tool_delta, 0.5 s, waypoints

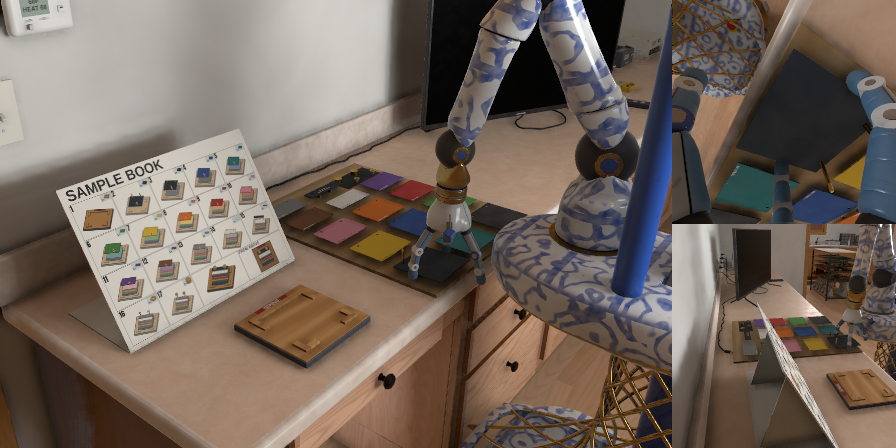R 225 701 1209, 0 100 0, -78 0 62, 134, tips 0 -82 147, 64 33 148, -63 33 149. Base. Camera 1492, 0 45 89, 100 -1 0

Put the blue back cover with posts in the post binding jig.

R500500454501500501485t500500500i487498502m513498502 B500500499
